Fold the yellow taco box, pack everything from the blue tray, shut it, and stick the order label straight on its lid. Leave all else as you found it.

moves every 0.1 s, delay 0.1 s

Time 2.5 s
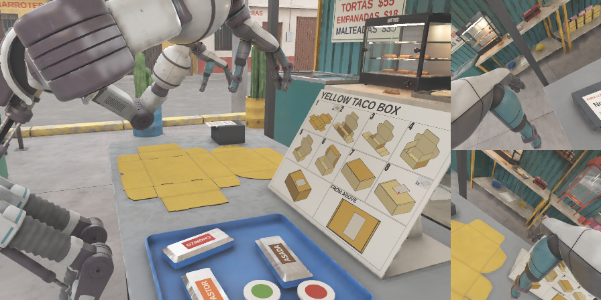C516 R522524482499600500591501541119t521487652i530630654m506630655e452499369 L492542645501600500409501459119t521514652i530370654m506370654e399576658

hold
R500498500 L500498500
R500493500e498491499 L500492500e500493500
R499486500e497481499 L500485500e499485499
R499479500e496473499 L499479500e498479499
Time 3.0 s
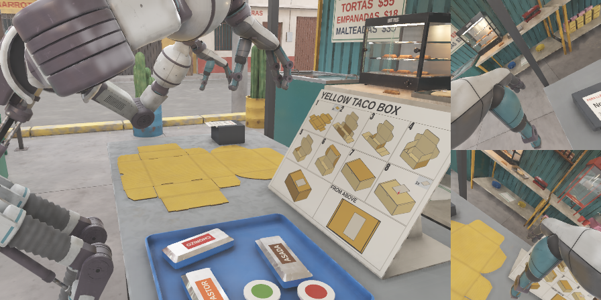C516 R522522482499600500591501541119t521487652i530630654m506630655e452497369 L492540645501600500409501459119t521514652i530370654m506370654e399574658

R499475500e495468499 L499475500e500477499
R500471500500500499500e494464499 L500471500500500499500e503474500
R500476500e494469499 L501476500e501478500
R500480500e495473499 L500480500e500480499
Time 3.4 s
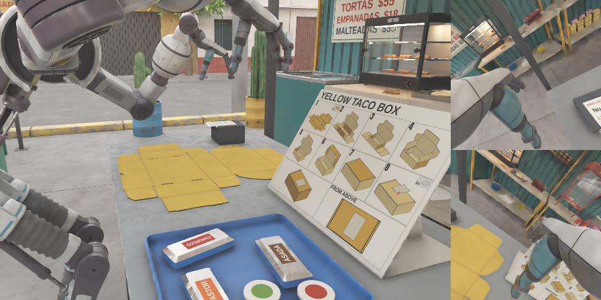C516 R522510482500600500591500541119t521487652i530630654m506630655e450483369 L492528645502600500409502459119t521514652i530370654m506370654e400564658

R500483500e496476499 L500482500e499481499
R500481500e496474500 L500480500e499480499
R500481500e496473500 L500482500e498480499
R500480500e495472500 L500481500e498480499
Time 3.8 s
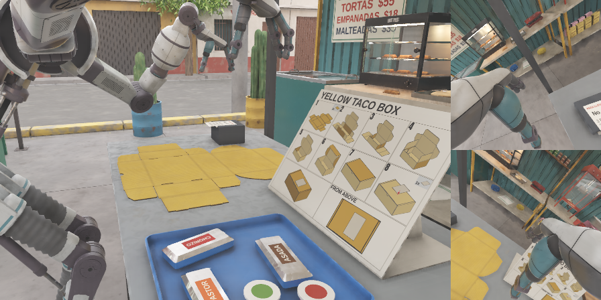C516 R522502482500600500591500542119t521487652i530630654m506630655e448471369 L492519645502600500409502459119t521514652i530370654m506370654e399555658

R500480500e495472500 L500481500e499480499
R500481500e496474500 L500482499e498481498
R500480500e495471500 L500480499e498479498
R500481500e494469500 L500480500e497478498
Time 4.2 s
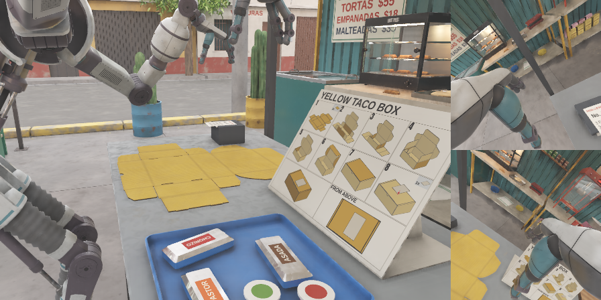C516 R521493482500600500591500542119t521487652i530630654m506630655e446459369 L492511645502600500409502459119t521514652i530370654m506370654e399546657

R500480500e494467500 L500480500e496478498
R500483500e494467501 L500484500e494480497
R501489500e495469501 L500490501e492483497
R501497500500500501500e497481501 L500498501500500501500e494492497
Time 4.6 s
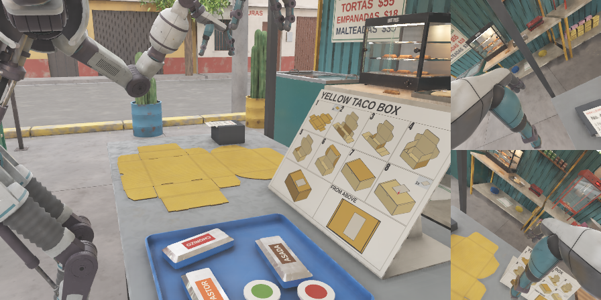C516 R522485482500600500591500541119t521487652i530630654m506630655e443444369 L492503645502600500409501459119t521514652i530370654m506370654e397537656

L500502500
R501502500
hold
hold
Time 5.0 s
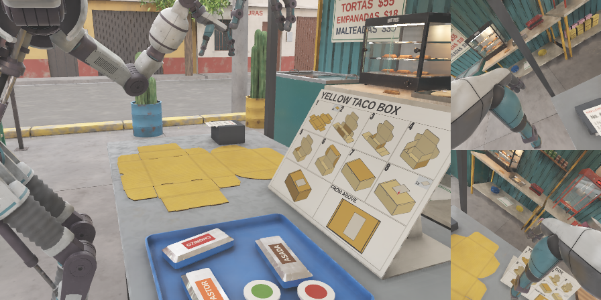C516 R522486482499600500591501542119t521487652i530630654m506630655e443439369 L492504645501600500409501459119t521514652i530370654m506370654e395535655

R499498500
B497499500
B490495498
B479489496
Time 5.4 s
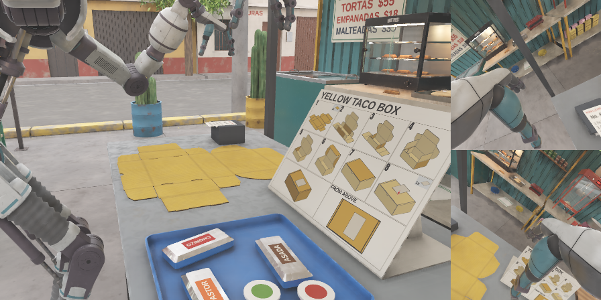C516 R522485481499600500591501541119t521487652i530630654m506630655e443439369 L492504645501600500409500459119t521514652i530370654m506370654e395535655

B469484495
B460480494
B452476492
B447473492
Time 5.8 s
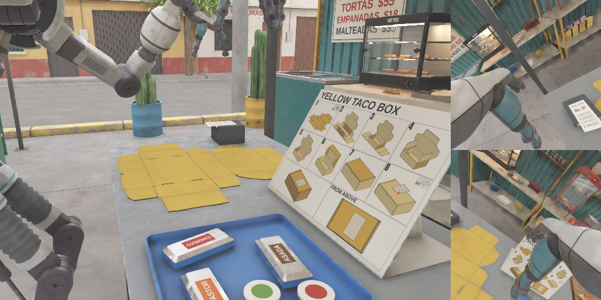C516 R511485465499600500592501540119t521487652i530630654m506630655e432439357 L484504629501600500408500461119t521514652i530370654m506370654e389535644

B444472491
L500499500 B442471491
B442471491
B445472491
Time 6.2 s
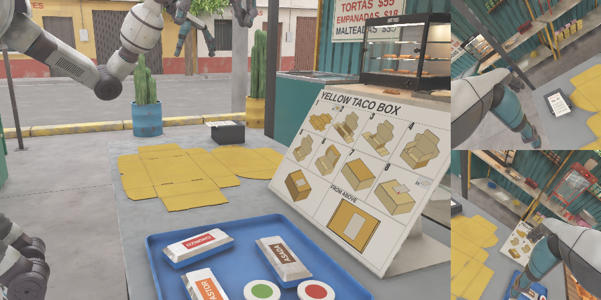C516 R491485439499600500593501537119t521487652i530630654m506630655e410439333 L469504604501600500407501463119t521514652i530370654m506370654e375535621

B449475491
B455478493
B463481494
B472485496
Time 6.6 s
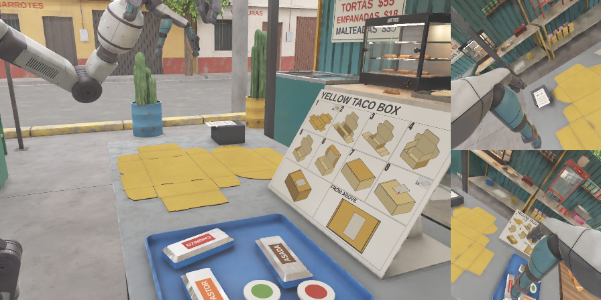C516 R474485417499600501594500535119t521487652i530630654m506630655e389439312 L455503582501600500406501465119t521514652i530370654m506370654e362535601

B481490497
B491496499
hold
hold
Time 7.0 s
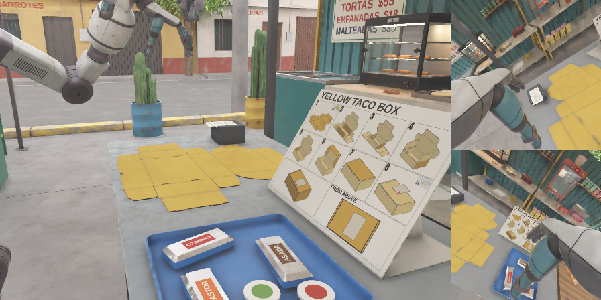C516 R468485409499600501594500534119t521487652i530630654m506630655e381439304 L451503575501600500406501466119t521514652i530370654m506370654e356535593

hold
hold
hold
hold
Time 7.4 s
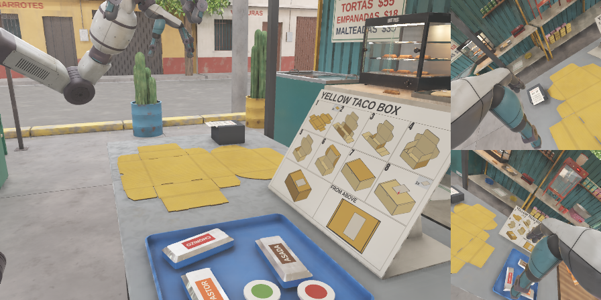C516 R469485411499600500594501534119t521487652i530630654m506630655e382439304 L452504576501600500406501466119t521514652i530370654m506370654e356535593

hold
hold
hold
hold
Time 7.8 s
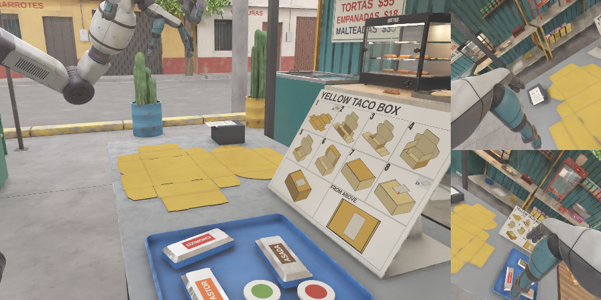C516 R469485411499600500594501534119t521487652i530630654m506630655e381439304 L452504576501600500406501466119t521514652i530370654m506370654e356535593

Li499500500m500504500
Li497500500m500529496
Li494500499m501562475
Li493500499m502564452
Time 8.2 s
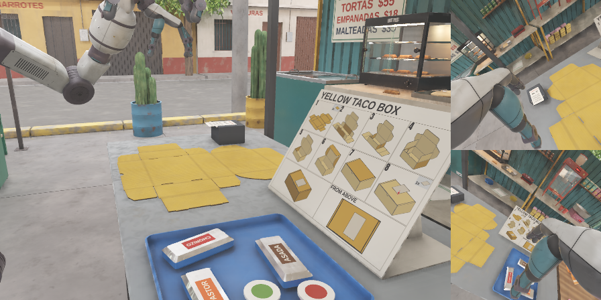C516 R469485410499600500594501534119t521487652i530630654m506630655e381439304 L451503576501600500406501466113t521514652i528371654m506389653e356535593

Lm502541448
Lm502516468
Lm501504489
Lm500502493
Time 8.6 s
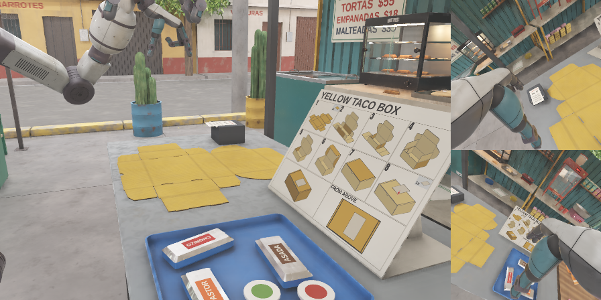C516 R469485410499600500594501534119t521487652i530630654m506630655e381439304 L451503576501600500406501466086t521514652i522371653m508445599e356535593

hold
hold
Ri499500500m500498500
Ri497500500m500476498
Ri494500500m500446482
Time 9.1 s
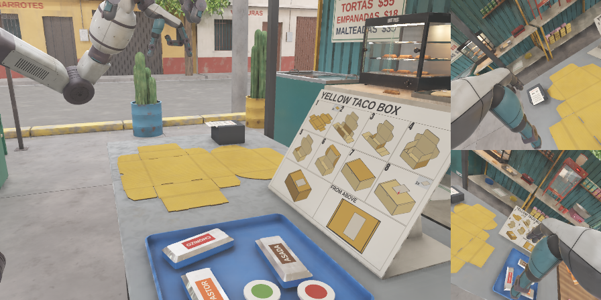C516 R469485410499600500594501534119t521486652i530630654m506630654e381439304 L452503576501600500406501466085t521514652i522371653m508446593e356535593

Ri493500499m502433454
Rm503452448
Rm502479463
hold
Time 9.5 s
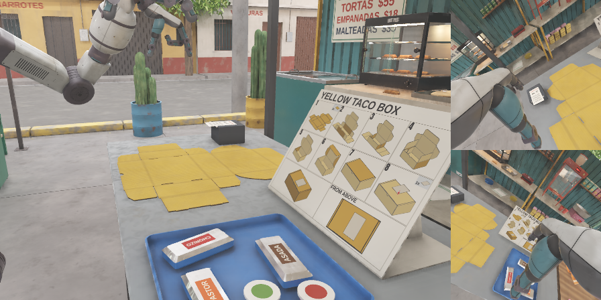C516 R469485410499600500594501534086t521486652i523626654m507559613e381439304 L452503576501600500406501466085t521514652i522371653m508446593e356535593

Rm500498492
Rm500500494
hold
hold
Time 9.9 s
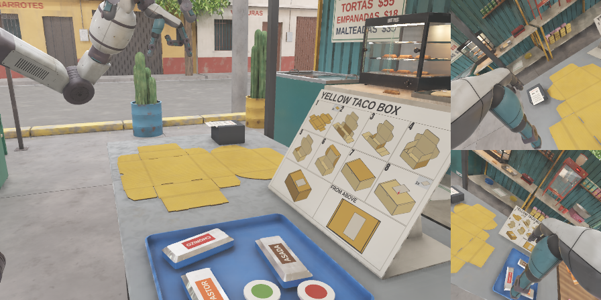C516 R469485410499600500594501534083t521486652i522626654m508554595e381439304 L452503576501600500406501466085t521514652i522371653m508446593e356535593

hold
hold
R501503503500498500500i499500500 L501502500500502500500t500496501i500504501
R507518516500490498500t500503501 L504514498501510498500e482500511
R515535530500481496500t500504501i500496501e514476515 L507528496502519497500t500499500i500507502e470505515
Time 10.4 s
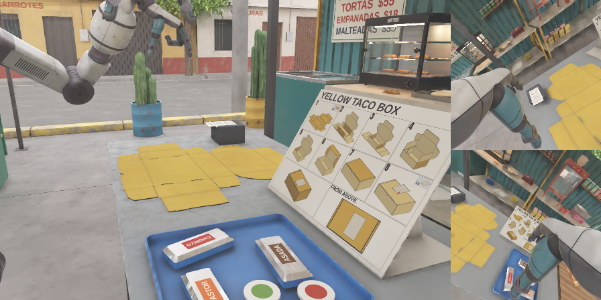C516 R469487412500600500593500537083t521486652i521625654m508555593e382439304 L452504575501600500405501469082t522512652i522373653m508446593e356535593

R518544538500476496500t500501500i500499500e519454528 L508536496502524497500t500499500e471512508
R518545540501474496500t500502500i500496500e525447538 L509537496502525496500t500496501i500505501
R518545539502474495500t500504501i500496500e532454545 L510536496501525496500t500492501i500506500
R518544536502475495500t500508501i500495500e538470546 L509535495501524496500t500492501
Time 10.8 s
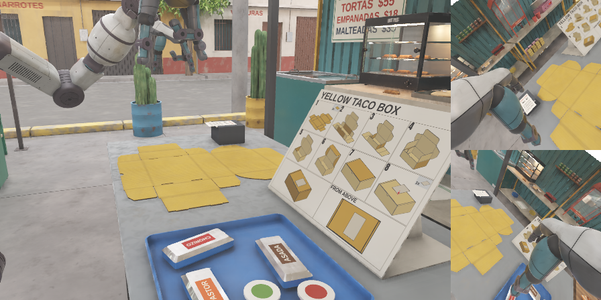C516 R477505428505600500573496568078t522490653i521621655m508555593e391421317 L456519573506600503400506504076t522509653i522379655m508446593e345539597

R517540533502478496500t500510501i500495500e540492537 L508531495501523496500t500491500i500504500
R516536530502480496500t500510500i500496500e539513525 L508528496501521497500t500497500i500504500
R515534528502481496500t500504500i500496500e537528515 L507526496501519497500t500496500i500505500
R513533527502481496500t500503500i500496500e535536511 L506526495501518497500t500497500i500505500
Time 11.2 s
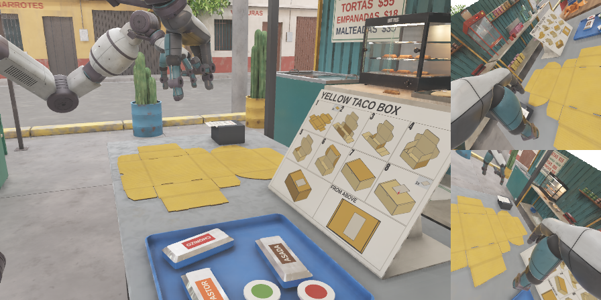C516 R484522442510599504547492588063t522501654i521615655m508555593e408415334 L460532571512599503407510537064t522500654i522386655m508446593e339543596

R513532526502482496500t500503500i500496500e532539510 L506525496501517497500i499505500
R513531526502483496500t500506500i500496500e530540511 L507524497501517497500t499496500i499505500
R512529524502484497500t500508500i500496500e527542510 L506523497501516497500t500493500i500505500
R512527523502484497500t500503500i500496500e524543509 L505521497501515498500t500495500i500501500
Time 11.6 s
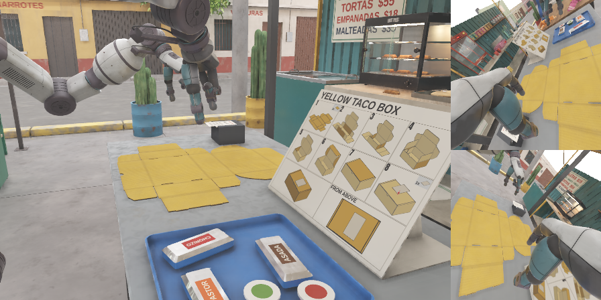C516 R490536453513599508522489597056t522506654i522610655m508555593e423430340 L463543569517599502421512560056t521495654i521392655m508446593e337546595

R511527522501484497500t500503500i500496500 L505521497501515498500t501493500i501509500m501500498
R512528524501484497500t500503500i500496499 L506522497501516498500t500501500i500502500m501500500
R513530526502483497500i500496497e524540521 L506524497502517498500t500499499i500505494
R514534528501482497500t500503499i500495493e524539528 L507526497502518498500t499498498i500503491m500500501e505502497
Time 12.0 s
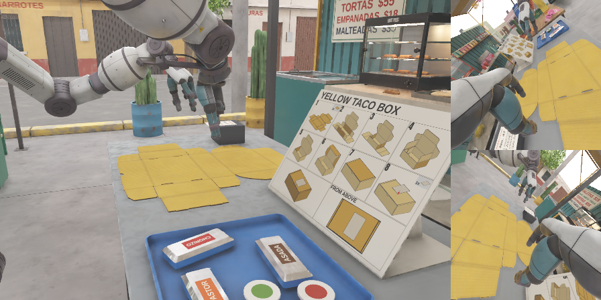C516 R495548464514598512497488599049t522510654i522604654m508555593e433447346 L465552568520598500438513577048t522490654i522398655m509446592e339547593

R516538531501480496500t500505494i500495492e525541536 L508528496501520497500t500493493e511499493
R516539533501478495500t501509486i501496492e524542541 L509529496501521497500t500493492i501503492e515498490
R510528523501485497500t500503493i501496493e515529529 L506522497501514498500i501503494
Rt500501495i501498495 L502508499501505499500t501498494
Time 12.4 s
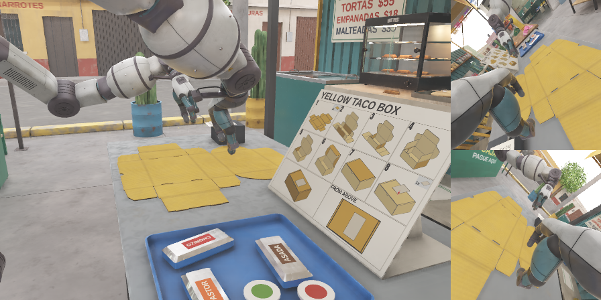C516 R501565477515597518466488593037t523519645i522597644m508555593e444465361 L469565566524597496463513592038t522483646i523403643m509446593e344547590

Rt500502497i500499500 L498498500501501500500t501497496i500500501
Rt501507496i500496501m500499497 Lt500495498i500504500m500500499
Rt500500498i500500499m500499500 Lt500498496i500500499m499500500
Rt500499501i500500499 Lt500498500i500502499m500500499
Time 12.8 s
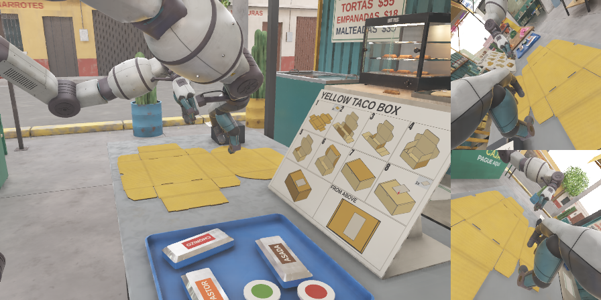C516 R501565478515597518465488593031t523522641i523594643m508554591e446467364 L469565566524597496465512593033t523479642i523406642m509446592e345547590

R502502501t500502501i500498499m500500499 L502502501t501496499i501504498m500500497
R502502501t500499499i500502500m500500499 L501502501t501501499i500499500m500500501
R501501500t501500497i500501499m500500501
Lt500503498m500500502
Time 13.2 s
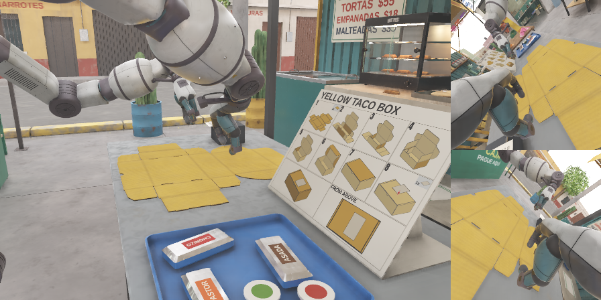C516 R502566478515597518465488593032t523522641i523595641m508554591e446468364 L469566566524597496465512593030t523477640i524407640m508446592e345547590

Li500498500
L501500500
R496498495500501500500
R482490478500505500500
R468484462500508500500
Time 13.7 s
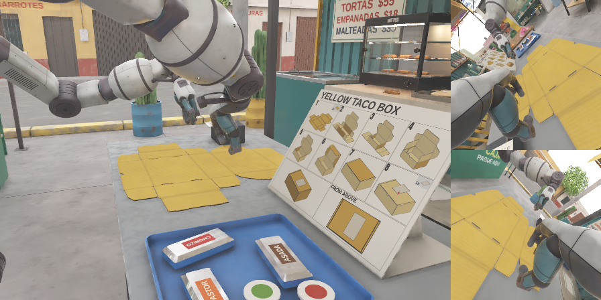C516 R501566477515597518466488593033t524521639i523595640m508554593e445467363 L469566566524597496465512593034t523479639i523404641m509446593e345547590

R462480456501509500500
R462481456500509500500
R463482458500509500500e464477453
R464483459500509501500
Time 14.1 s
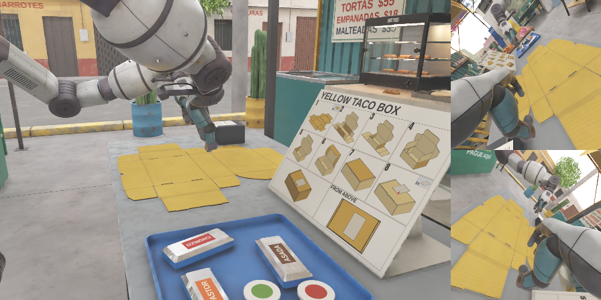C516 R486558459518597516478488597033t524521639i523595640m508554593e432458341 L469565566524597496465512593034t523479639i524404641m509446593e345547590

R465483459500509501500e457490455
R465484458499509501500e451503451
R467483459499509501500e448512453
R469484461499508501500e446522456
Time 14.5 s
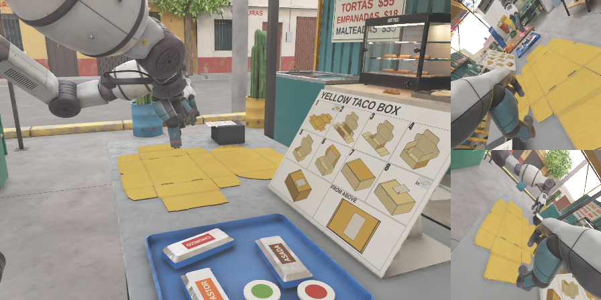C516 R471550442521597514492487599033t524521639i523595640m508554593e413454320 L469566566524597496465513593034t523479639i524404641m509446593e345547590

R471487466499507501500
R475488470499507501500
R477489472499507501500
R485493480
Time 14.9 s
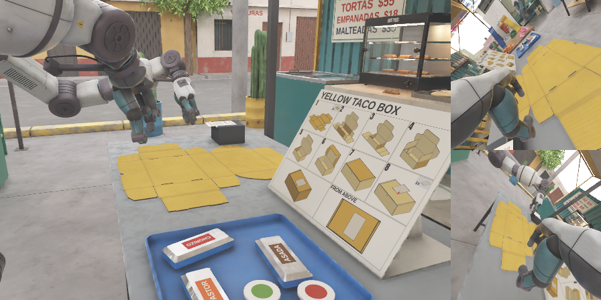C516 R458543427522597512504487599033t524521639i523595640m508554593e388468303 L469566566524597496465512593034t523479639i524404641m509446593e345547590

R495498491
R501500498
hold
hold
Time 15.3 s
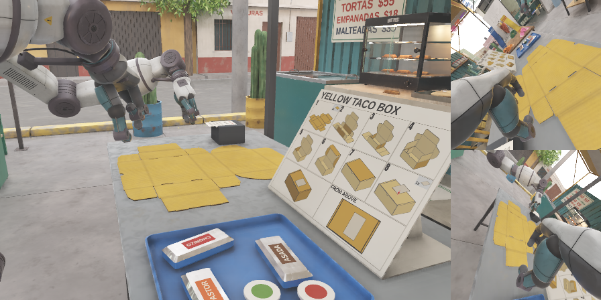C516 R453542422522597511507487599033t524521639i523595640m508554593e379479299 L469565566524597496465512593034t523479639i524404641m509446593e345547590

hold
hold
R499499498
R498498498
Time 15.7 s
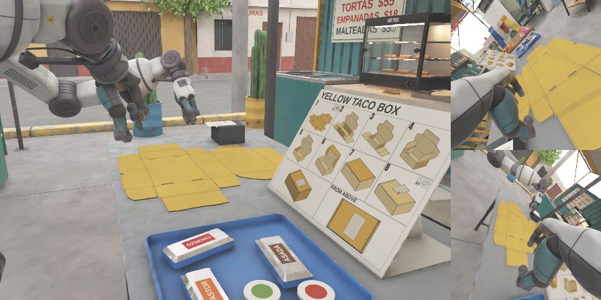C516 R454542422522597510507488599033t524521639i523595640m508554593e379478299 L469566566524597496465512593034t523479639i524404641m509446593e345547590

hold
hold
hold
hold
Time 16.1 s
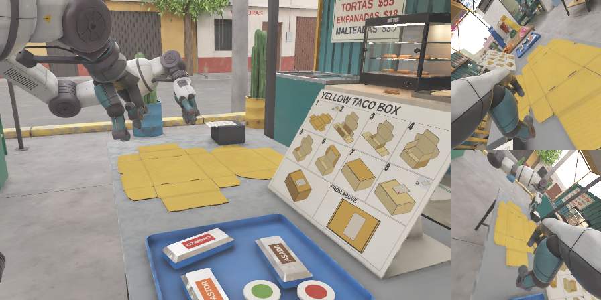C516 R453541421522597510507488599033t524521639i523595640m508554593e378480298 L469566566524597496465512593034t523479639i524404641m509446593e345547590

R501500500
R501500499500501500500
R502501498
R503501496500501500500
R505502495500501500500
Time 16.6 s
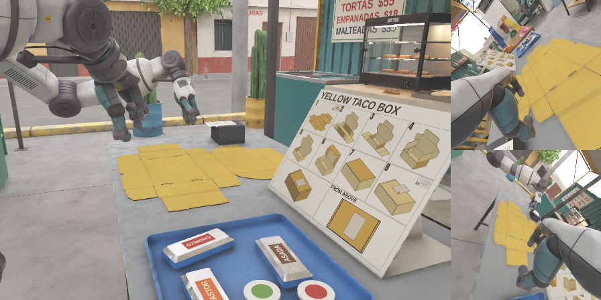C516 R454541421522597510508488599033t524521639i523595640m508554593e378480298 L469566566524597496465512593034t523479639i524404641m509446593e345547590

R506502494500501500500
R507503492500502500500
R508503491e495511499
R509504490500502499500
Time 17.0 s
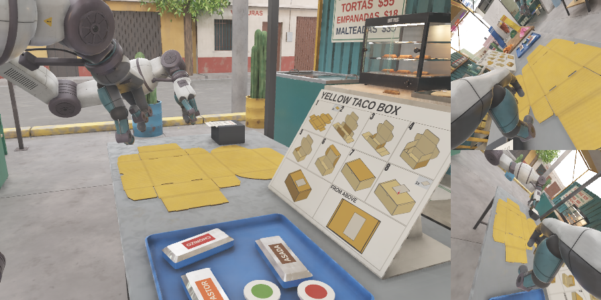C516 R456542418522597510510488599033t524521639i523595640m508554593e377481298 L469566566524597496465512593034t523479639i524404641m509446593e345547590

R510504490500502499500
R510505490500502500500e495512499
R511506489501503500500e494516500
R511506489501503500500e495516501
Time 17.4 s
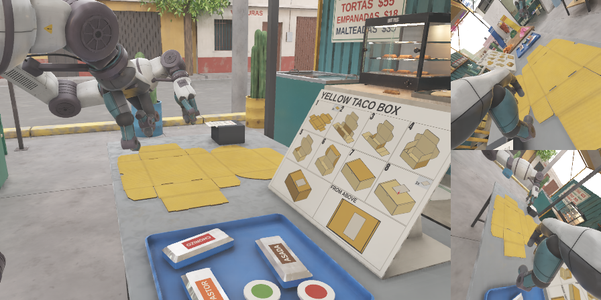C516 R460544414523597509513487598033t524521639i523595640m508554593e375486298 L469566566524597496465512593034t523479639i524404641m509446593e345547590

R511507489e496515501
R512508490500502500500e498516502
R512510490501502500500e498517503
R512511491501502501500e498519503
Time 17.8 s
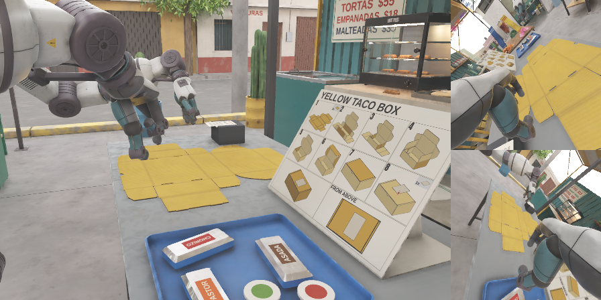C516 R465547409523597510516486598033t524521639i523595640m508554593e373493298 L469565566524597496465512593034t523479639i524404641m509446593e345547590

R512510493501502501500e500520505
R512512495e501522506
R512513496501501500500e501522507
R512514498502501501500e503522508
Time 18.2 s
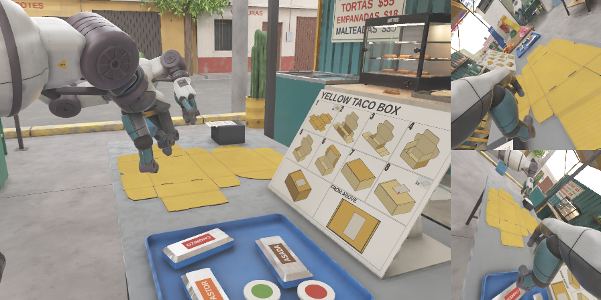C516 R470552406522597511519485597033t524521639i523595640m508554593e373502300 L469565566524597496465512593034t523479639i524404641m509446593e345547590

R512513501502500501500e504523509
R512514504e507523511
R512514506501499501500e508523512
R512514509502499501500e509523513
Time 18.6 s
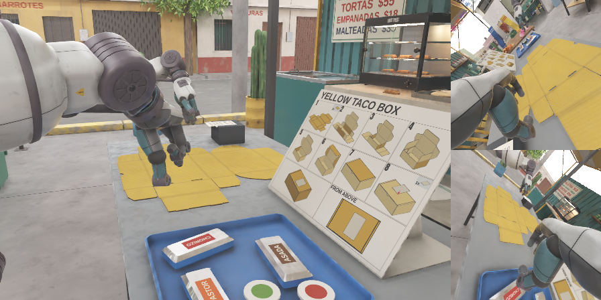C516 R476558407520597513519483597033t524521639i523595640m508554593e375512305 L469566566524597496465512593034t523479639i524404641m509446593e345547590

R512514512502498501500
R512514515502497501500
R512513517502497501500
R512512520501496500500
